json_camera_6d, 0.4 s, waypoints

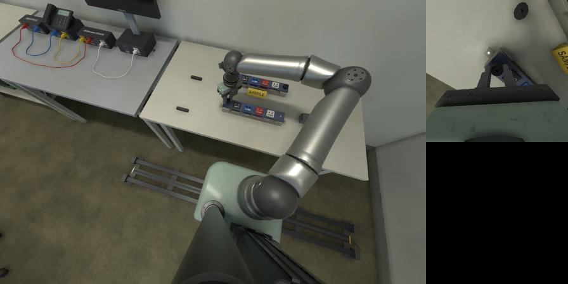R 78 -224 751, -1 37 93, 85 -49 20, 26. Base. Camera 688, 0 -36 -93
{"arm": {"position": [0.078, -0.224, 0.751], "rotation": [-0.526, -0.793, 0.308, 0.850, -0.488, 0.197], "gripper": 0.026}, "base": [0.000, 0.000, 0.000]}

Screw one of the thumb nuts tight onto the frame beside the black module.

{"arm": {"position": [0.078, -0.223, 0.753], "rotation": [-0.523, -0.795, 0.306, 0.852, -0.486, 0.193], "gripper": 0.000}, "base": [0.000, 0.000, 0.000]}
